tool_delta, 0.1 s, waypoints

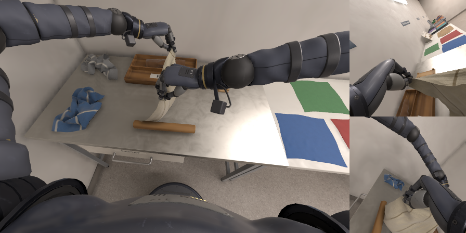R -38 326 286, -45 88 13, -85 -47 24, 0, tips 15 40 125, 20 49 125, 8 48 126, -12 47 122, -27 49 110. L -14 325 541, 45 88 16, -83 48 -28, 0, tips 17 -49 123, 23 -57 127, 3 -43 124, -13 -47 122, -27 -49 110. Base. Head 6 57. Camera 1466, 0 84 54, 100 0 0

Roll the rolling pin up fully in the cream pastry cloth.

R504518488502500501500t504531485i499483492m497490494r500501500l500500500 L495501479493500499500t502477487i497523490m501505496l500499500 B500500500 E500500
